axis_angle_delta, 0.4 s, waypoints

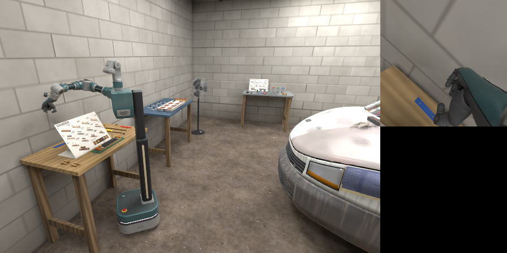R 605 -112 319, -1 1 -100, 88 -47 -1, 25, tips 16 19 106, 16 75 108, 6 43 74, -10 40 66, -22 39 60. Base. Camera 39 1782 768, -30 -89 -33, -95 32 0

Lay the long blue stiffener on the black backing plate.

position: -3.2 -9.1 -11.6; rotation: 0.03 -0.01 -1.00 3.3; gripper: 2.5; thumb: 0.0 0.0 0.0; index: 0.0 0.0 0.0; middle: 0.0 0.0 0.1; ring: 0.0 0.0 0.0; little: 0.0 0.0 0.0
base: 0.0 0.0 0.0
